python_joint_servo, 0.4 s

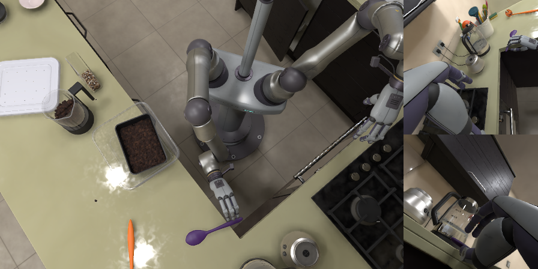R joints -25 66 106 -17 -88 -13, 633 132 16, 74 59 -31, 24 19 95, 26, tips 17 32 135, 25 75 137, 5 76 137, -14 80 134. L joints -11 -27 91 -23 81 1, 235 412 333, 0 0 -100, -100 0 0, 106, tips 17 12 136, 28 -115 137, 6 -116 138, -18 -116 134. Camera 676 12 1228, -25 -8 -96, -31 95 0
right.servo_j([-0.434, 1.157, 1.846, -0.296, -1.539, -0.232])
right.gripper.move(0.026)
right.move_thumb(0.017, 0.032, 0.135)
right.move_index(0.025, 0.075, 0.137)
right.move_middle(0.005, 0.076, 0.137)
right.move_ring(-0.014, 0.080, 0.134)
left.servo_j([-0.201, -0.475, 1.590, -0.404, 1.420, 0.017])
left.gripper.move(0.106)
left.move_thumb(0.017, 0.012, 0.136)
left.move_index(0.028, -0.115, 0.137)
left.move_middle(0.006, -0.116, 0.138)
left.move_ring(-0.018, -0.116, 0.134)

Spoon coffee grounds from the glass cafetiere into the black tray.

right.servo_j([-0.432, 1.169, 1.828, -0.303, -1.544, -0.228])
right.gripper.move(0.036)
right.move_thumb(0.016, 0.027, 0.137)
right.move_index(0.025, 0.077, 0.138)
right.move_middle(0.005, 0.077, 0.138)
right.move_ring(-0.014, 0.078, 0.134)
left.servo_j([-0.200, -0.475, 1.589, -0.403, 1.420, 0.016])
